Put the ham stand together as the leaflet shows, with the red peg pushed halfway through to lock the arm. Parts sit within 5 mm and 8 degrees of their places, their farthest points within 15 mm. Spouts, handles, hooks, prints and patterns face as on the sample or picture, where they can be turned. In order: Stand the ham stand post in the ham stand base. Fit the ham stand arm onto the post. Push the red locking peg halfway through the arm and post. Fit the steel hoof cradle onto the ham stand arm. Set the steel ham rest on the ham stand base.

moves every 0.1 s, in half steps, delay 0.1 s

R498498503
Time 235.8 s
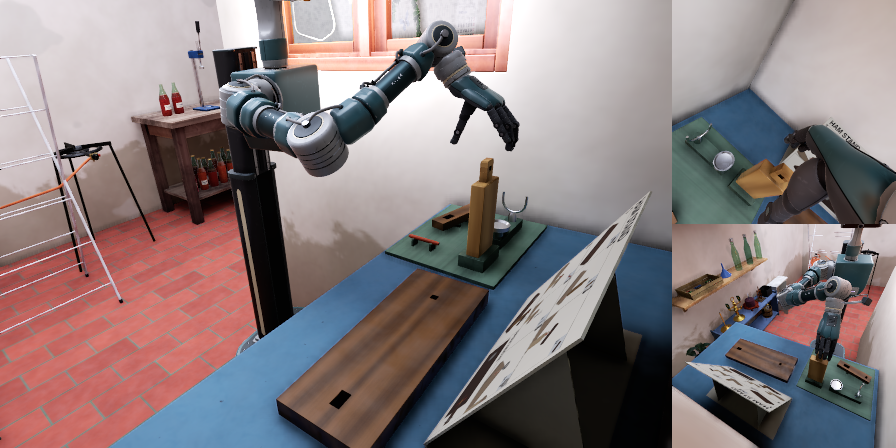C525 R573561469500600500585500448096t515488623i521606624m504606625r487607622l472604602e487551448

B503500500
B510500500
R502500501 B516500500
B515500500
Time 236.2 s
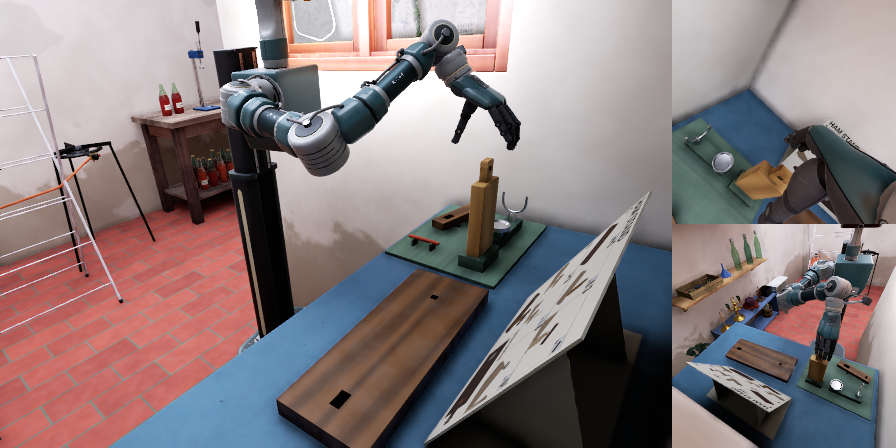C525 R575561468500600500585500448096t515488623i521606624m504606625r487607622l472604602e488551447

hold
hold
hold
hold
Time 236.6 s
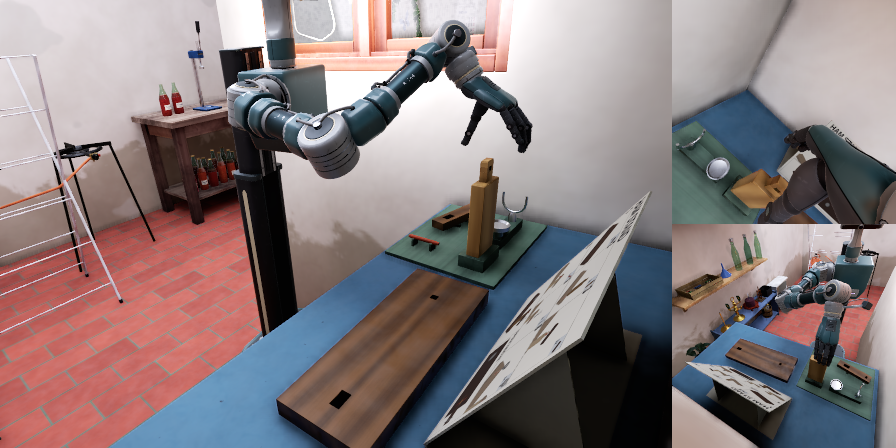C525 R578561466500600501585500448096t515488623i521606624m504606625r487607622l472604602e491551445

hold
hold
hold
hold
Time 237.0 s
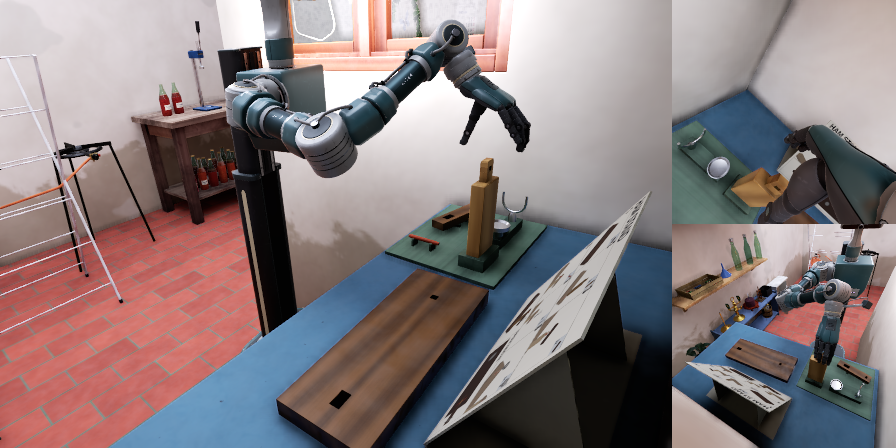C525 R578561466500600501585500448096t515488623i521606624m504606625r487607622l472604602e491551445

R498502499500502500500t500501501i500499501m500498500r500498500l500499501
R498506492500506500500t500507501i500493501m500493500r500493500l500495503
R495508487500508500500t500509501i500488501m500488500r500488500l500492504
R488506485498510499500t500508501i500493501m500489500r500489500l501492504
R486504486498510499500t500506500i500495500m500495500r500495500l500498501
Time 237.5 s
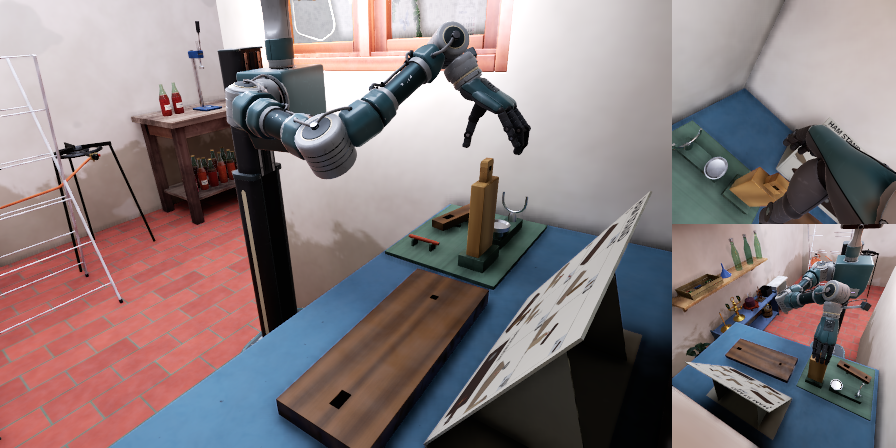C525 R577563464500600501583501445089t515494624i521597625m504599625r488599622l472599605e490551445

R487502487500510500500t500505501i500498500m500499500r500498500l500498501
R490500491t500519501i500490501m500496500l500498501
R493500496499504502500t500503500i500499500m500499500
R496500499t500513499i500494500m500496500
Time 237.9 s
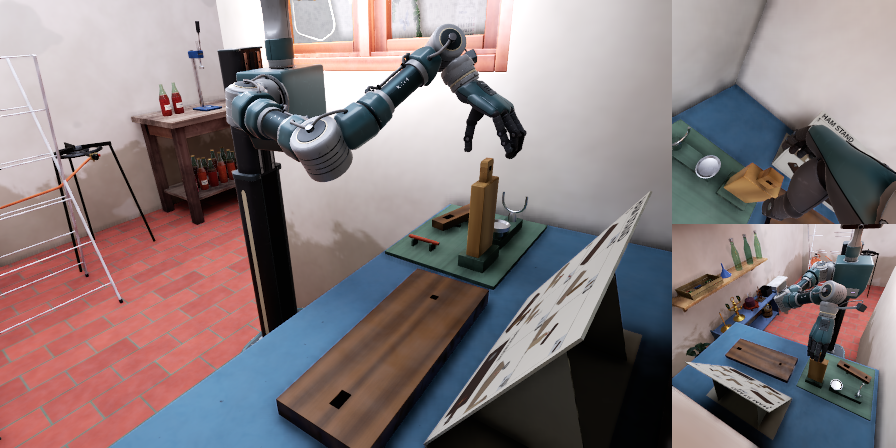C525 R575563461500600501580500440072t515505625i521591626m504593625r488593622l472595607e488552443

Rt500491499i500504499m500501500
hold
hold
hold
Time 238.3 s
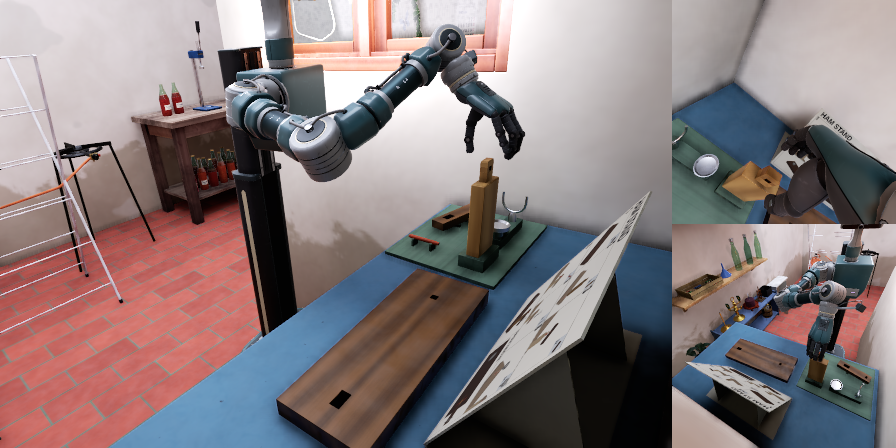C525 R574563460500600500579500439072t515505625i521591626m504592625r488593622l472594607e488552443

Rt500499500
hold
hold
R499498504
R498498506
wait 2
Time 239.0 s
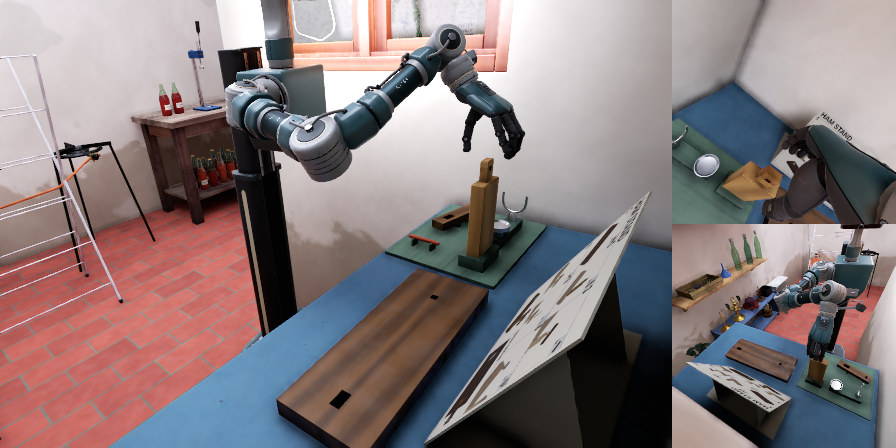C525 R574563461500600500579500439076t515501625i521592625m504592625r488593622l472594607e488552443

hold
R499516502t500505500i500494500m500494500r500495500l500495502
R499538502t500511500i500489500m500489500r500489500l500489502
R499566502t500511500i500488500m500488500r500488500l500488501
R500584500t500511500i500488500m500488500r500488500l500489500
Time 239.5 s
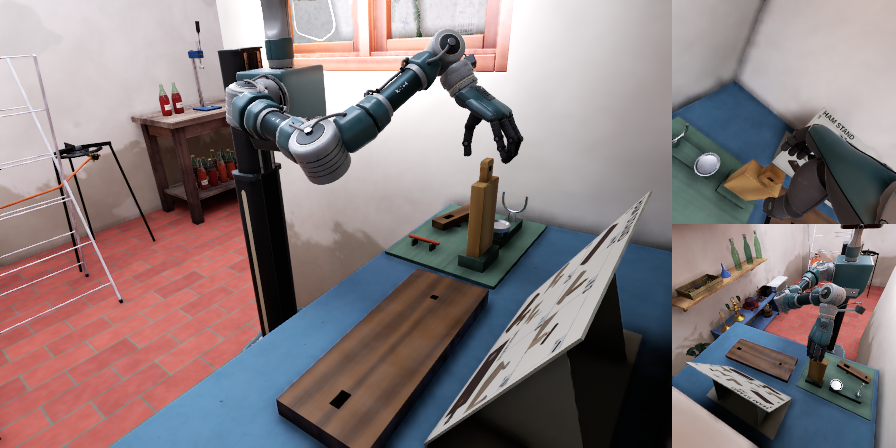C525 R574567461500600500579500439065t515506625i521586625m504586625r488588622l472588609e487554443

R500584500t500510500i500488500m500488500r500488500l500490500
R499568502501500498500t500509500i500488500m500488500r500488500l500488500
R498540503t500510500i500488500m500488500r500488500l500489500
R498520503t500510500i500495500m500495500r500495500l500496500
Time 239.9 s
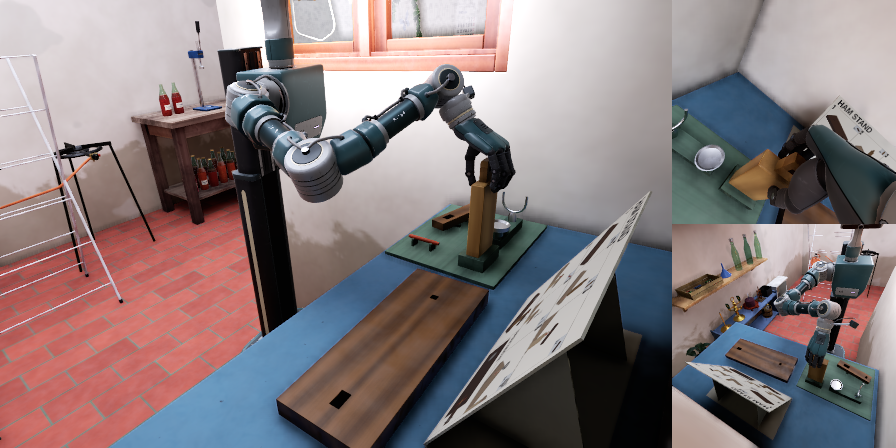C525 R574583460500600500579500439036t515519625i521570625m504571625r488571622l472573610e484563443

Rt500510500i500501500m500495500r500494500l500495500
Rt501514496i500491497m500496498r500494500l500495500
Rt503527490i499481494m500490496r500495498
Rt505539481i499475490m501487494r501492497
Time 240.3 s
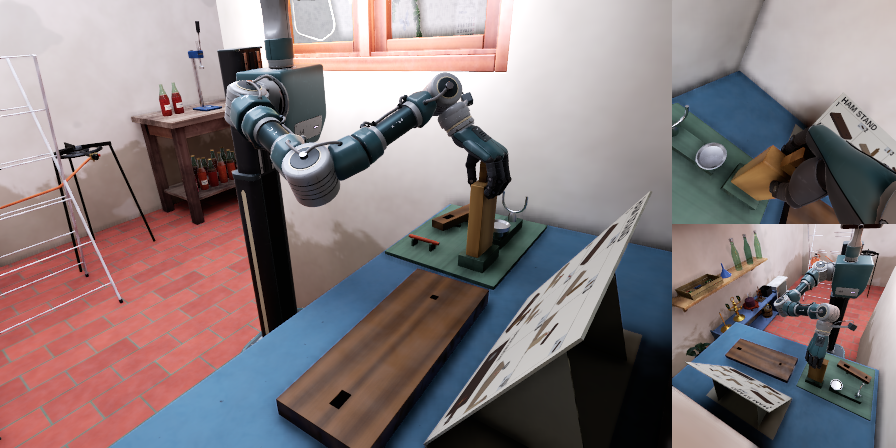C525 R574585460501600501579500439026t515525625i521567625m504566626r487564622l472564610e483564443

Ri499477491r501494498
Rt504541481i499475490m501487495r501495499l500497500
hold
Rr500494498l501497499
hold
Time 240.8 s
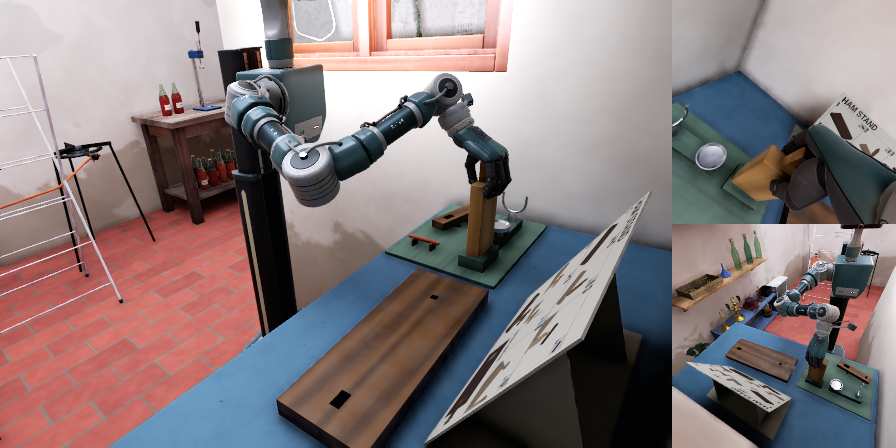C525 R574585460500600501579500439024t516526624i520565625m505564625r487563622l472561609e483565443

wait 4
R499490502e502486497
R499476502e507480497
R499456502
R498444503t502540482i500475491m500487495
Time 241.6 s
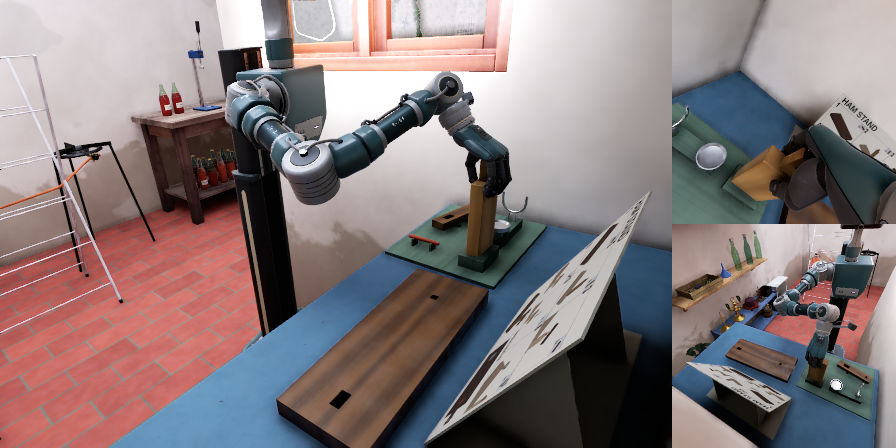C525 R574584460500600501580501439024t516526624i520565625m505564625r487563622l472561609e483563442

R496442502
R493452496
R478472476t502538483i498477491m500488495r501495498l501499500
R463484451t501535486i497479492m500489496r501496499
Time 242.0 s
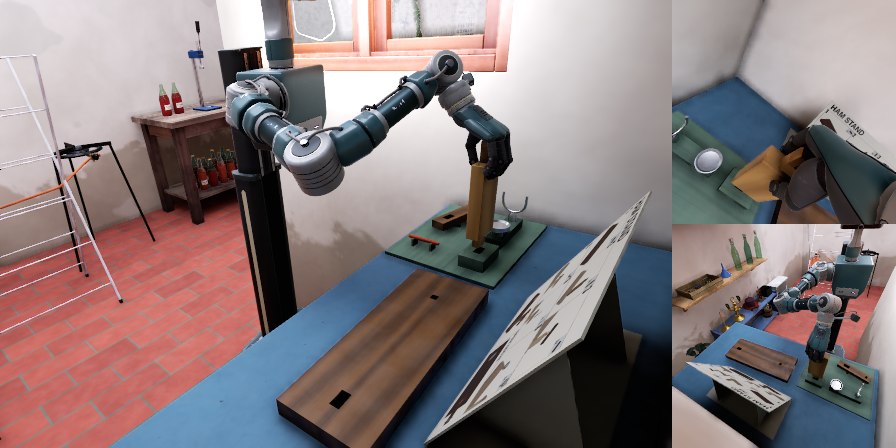C525 R574574460500600501579500439024t516526624i523564626m504564625r487563622l472561609e485558442

R446492430500498500500t500533487i497480493m500490496
R437492419t500532488i499481493
R431496413t500530489i500481493m501491496e411498464
R429496412e410492469
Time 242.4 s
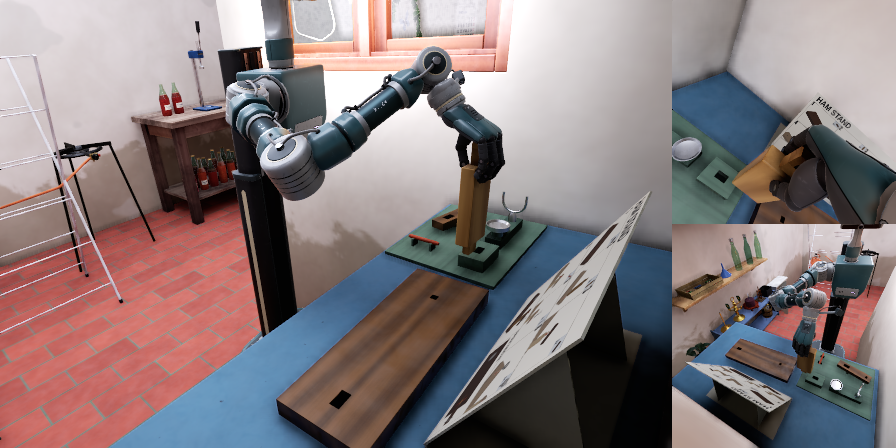C525 R564572446500600501580500440024t516525624i521565626m504564625r488562622l472561609e473558436

R428498410499498502500i499482494
R428498410t500531488i499481493
R428496410t500533487i499480493m500490496
R427496412t500534486i499479492
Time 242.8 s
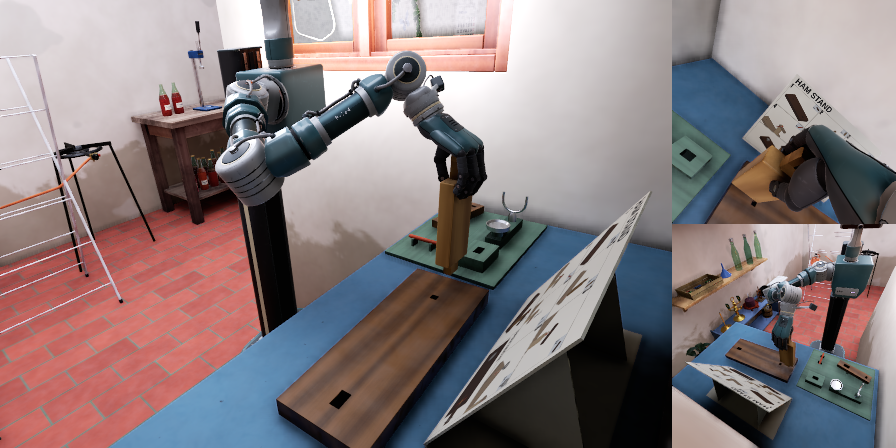C525 R549572427500600500580500441024t516525624i521565626m504564625r488562622l472561609e454557430

R424496413500498500500t501536485i500478492m500489496
R423498414
R422498416
R422498416498498499500
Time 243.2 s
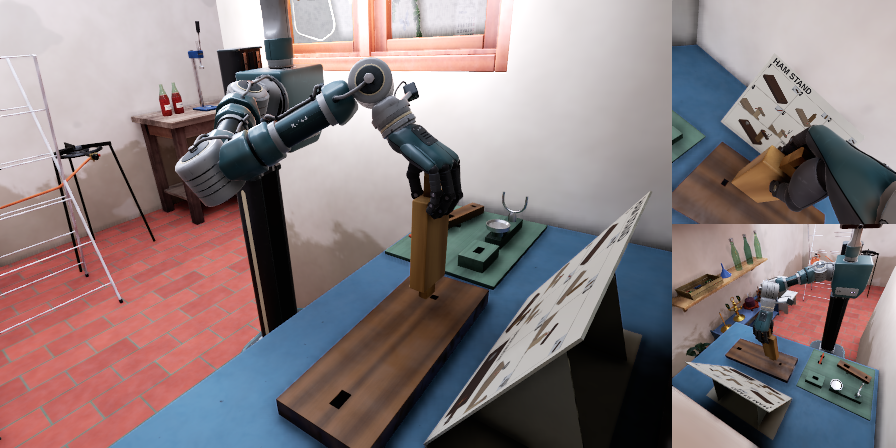C525 R533572408500600501581501441024t516525624i521565626m503563625r488562622l472561609e437555429

R422500416t500535486i499479492
R422500416t500534487i499480493m501490496e442480507
R422502416500500500500e452480506
R424506415t500532488i498481493e465484505
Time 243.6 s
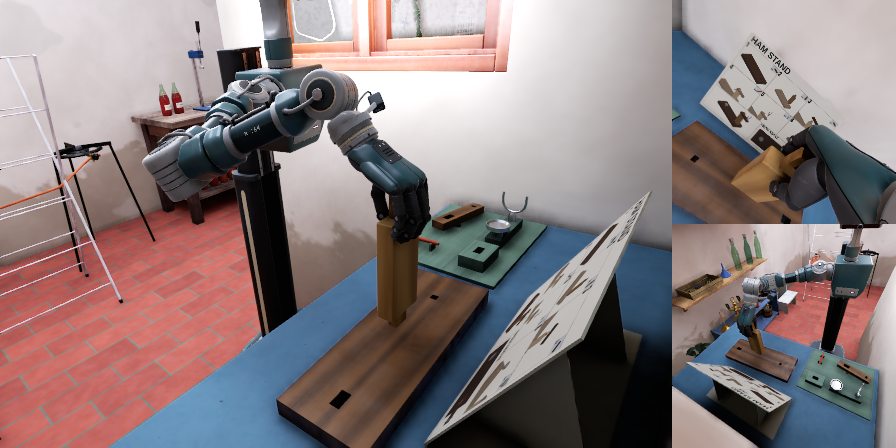C525 R517572390500600500582500442024t516525624i522564626m504563626r488563622l473561609e424552430

R428510418m501491496
R435512420500498500500t499531488
R445514432
R456514444
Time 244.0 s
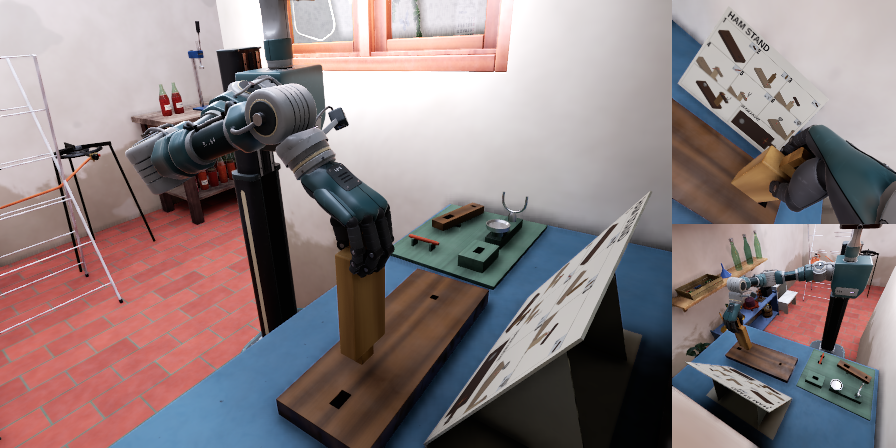C525 R502574372500600500582500443024t516525624i521564626m504564625r488562622l473561609e418549431

R467510459t500534487i499480493m500490496
R477506470
R485504483t501535486
R490502491
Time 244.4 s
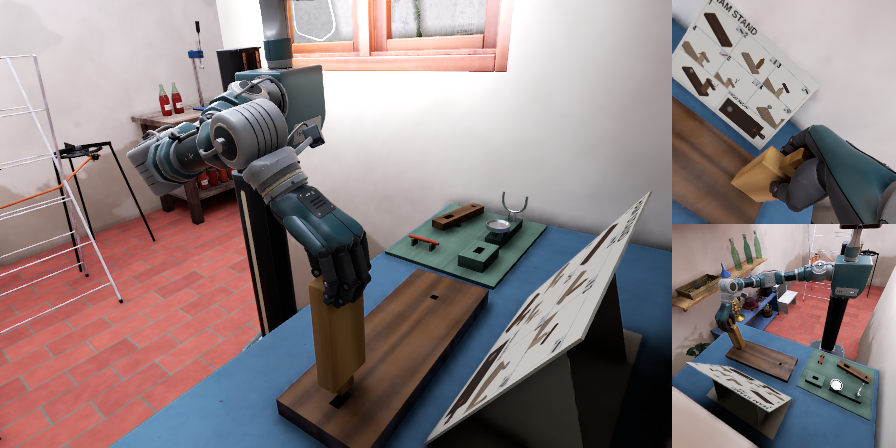C525 R494577361500600501582500443024t515525624i522564626m504563625r488562622l473561609e419550431

R495500497t500534487
hold
hold
hold
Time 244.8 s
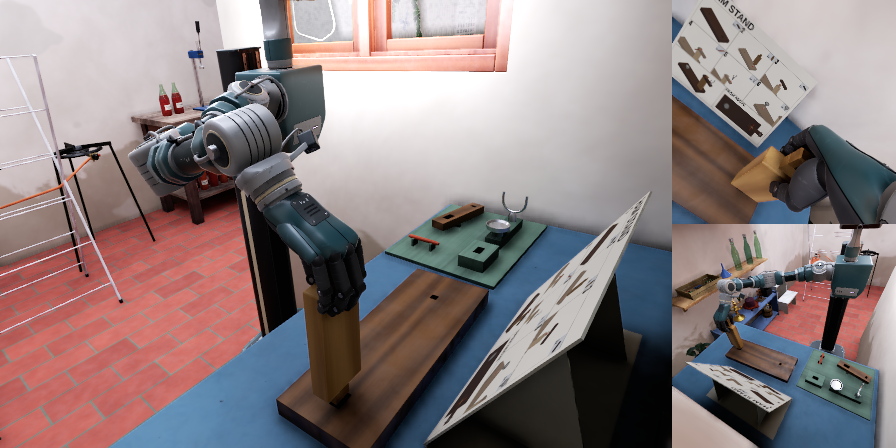C525 R493578360500600500582500443024t515525624i522564626m504563625r488562622l473561609e419550431

Rt500533488i498481493
hold
hold
R501498506
R503500507
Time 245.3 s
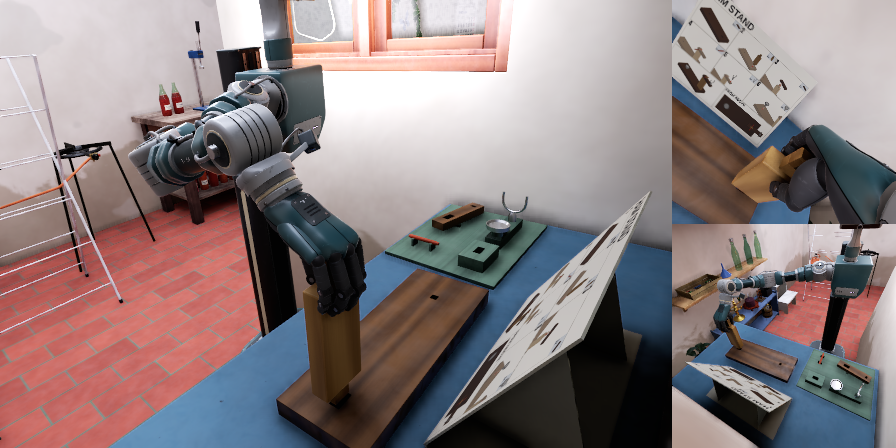C525 R493578360500600500582500443024t515525624i520564626m504563625r488562622l472561609e419550431

R501506506
R501510503
R501510503
R499508504
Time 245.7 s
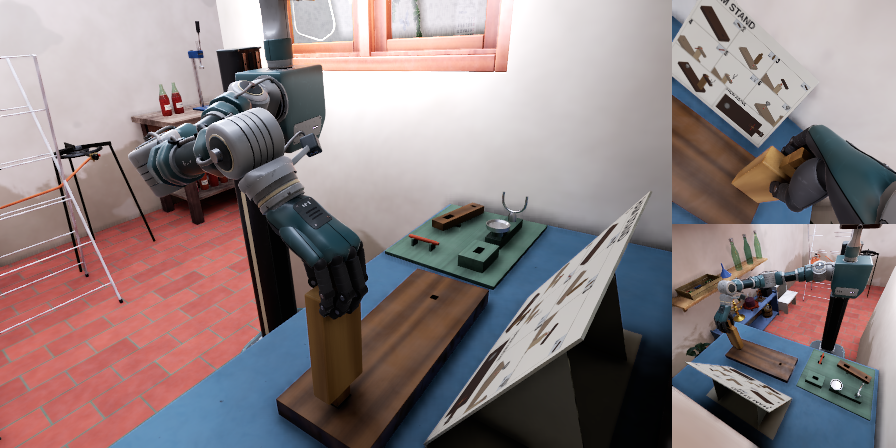C525 R494580360500600500582500443024t515525624i520564626m504563625r488562622l472561609e419550431

R499506504
hold
hold
R499514502500498500500
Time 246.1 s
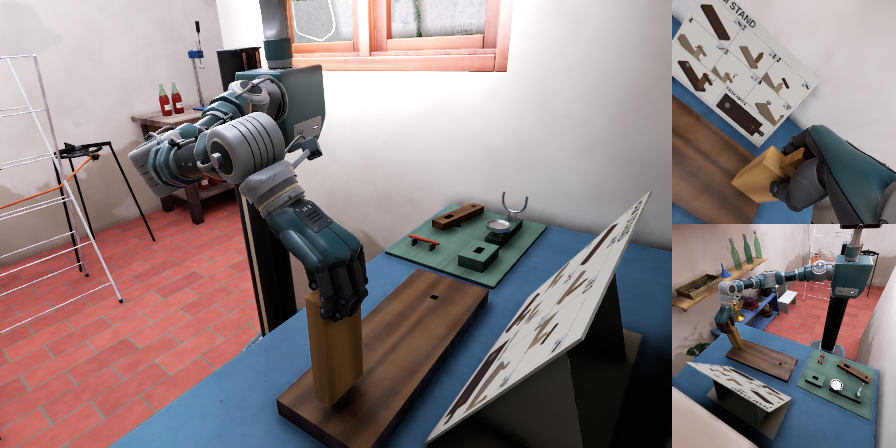C525 R494581360500600500582500443024t515525624i520564626m504563625r488562622l472561609e419551431

R496522502501496498500
R494530501501494498500
R496538499503494499500
R497544501
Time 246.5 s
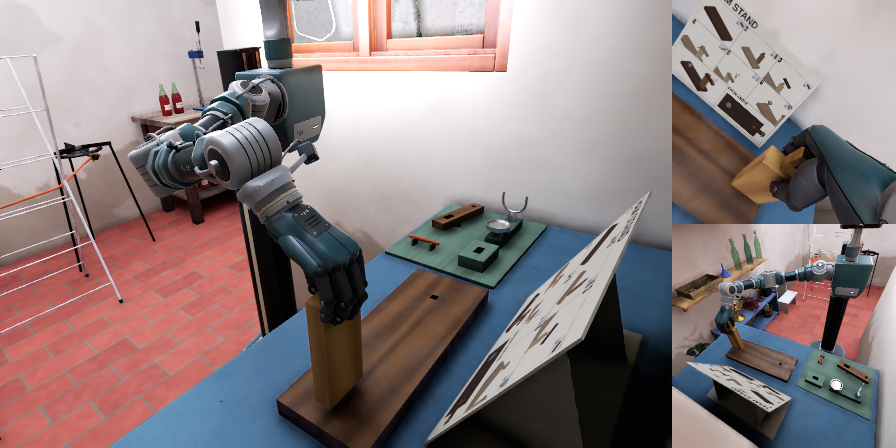C525 R493583360502600500583499445024t515525624i520564626m504563625r488562622l472561609e419551431

R499544502502498501500
R499542504
R499536504502498501500t501534487i500480492r500496499l500499500
R501536503t504535486i500481493l500498500
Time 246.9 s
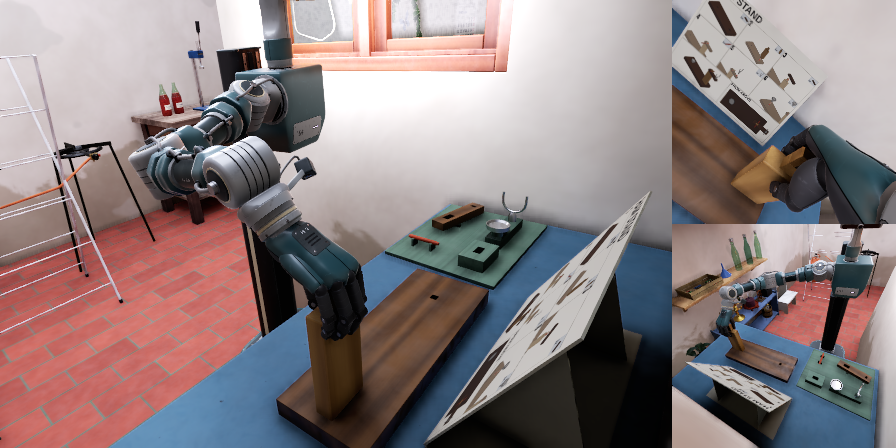C525 R493587359503600501584498446024t515525624i520564626m504563625r488562621l472561609e418552432

R501538503
Rt503537485i499479492m500490496r500495499l501498499
Rt504539483i499478491m500489495
Rt504540482i499477491r500495498
Rt504541482
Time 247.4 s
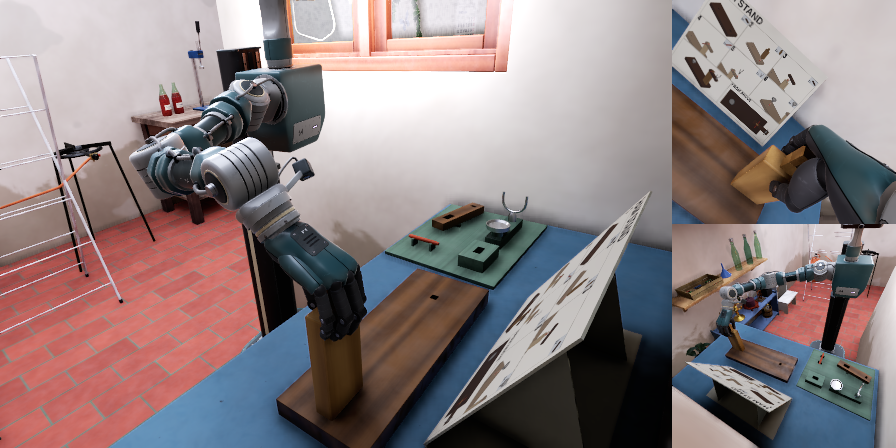C525 R493588359503600500585498447023t516525624i520564625m504563624r487561621l472560609e419553432

R502536504t503532488i500482494m501491497r501496499
R502526504502500504500t501511497i500494498m500497499r500499500l500499500
R502514504t500499500i500501500m500501500r500501500l500501500
R502506504t500499500i500501500m500501500l500502500
R501500506t500499500i500502500m500502500r500502500l500503500
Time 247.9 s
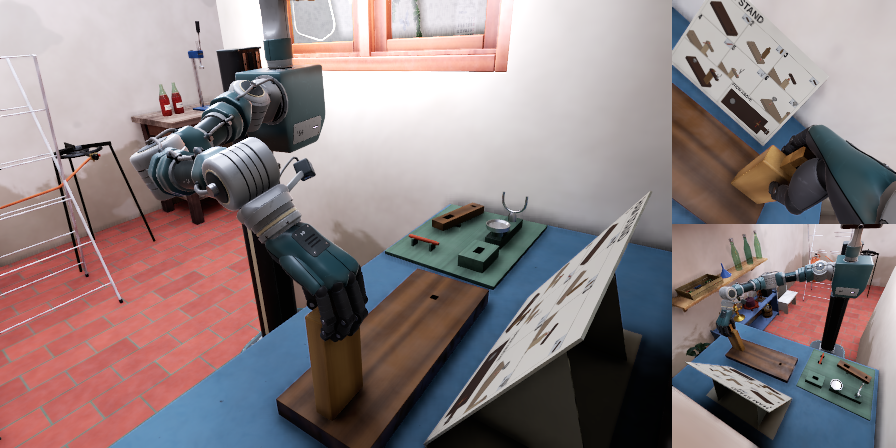C525 R493588359502600501585499447027t516523624i521565625m504564624r487562621l472560609e419553432

R501492506t500499500i500502500m500503500r500503500l500503500
Rt500497500i500506500m500506500r500508500l500507500
Rt499492500i500511500m500511500r500512500l500515501
Rt499488500i500515500m500515501r500513501l499519501
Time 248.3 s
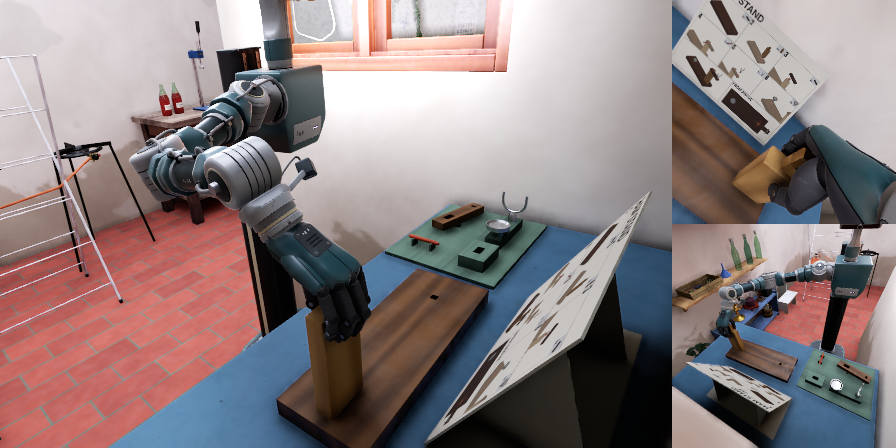C525 R493588359501600502585500447035t516520624i521570625m504569625r487568621l472567609e419553432

R498498503t499487500i500516500m500517501r500515501l500518500
Rr500513500l502510499
hold
Rl501502500
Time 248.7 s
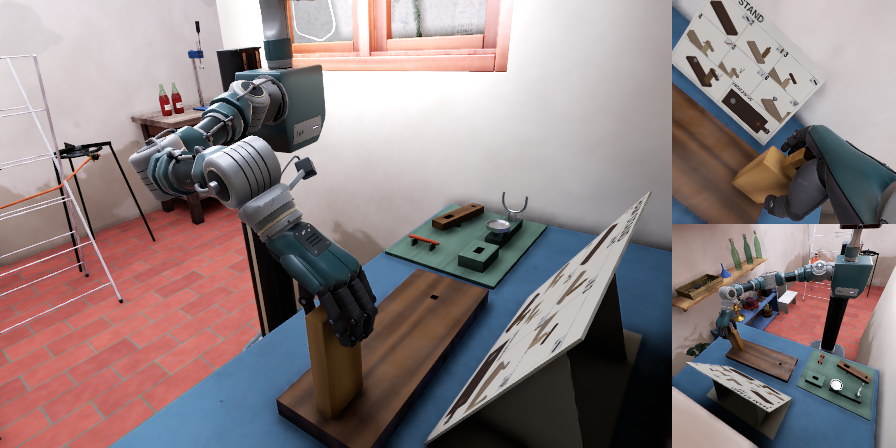C525 R493588359501600502585500447066t515506624i521587625m504587626r487586622l472587609e419552432

R499496504l500501500
R499488504l500502500
R498474503
R498458503
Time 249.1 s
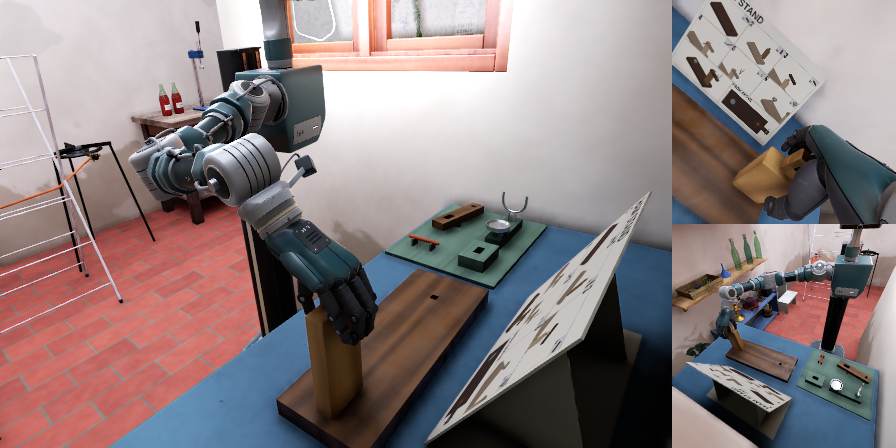C525 R493586359501600502585500447068t515505624i521588625m504588626r487588622l473589609e419552432

R499448504
R501440503
R499436504
R497436508500498500500
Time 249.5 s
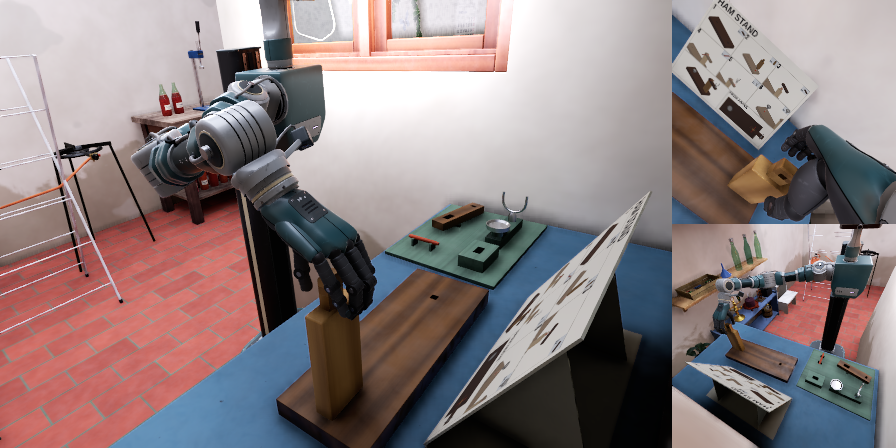C525 R493575359502600502585499447068t515505624i521588625m504588626r487588622l473590609e421550431

R494438516500496500500
R484444538497486501500e482480502
R473450561497474501500
R460462581497466501500
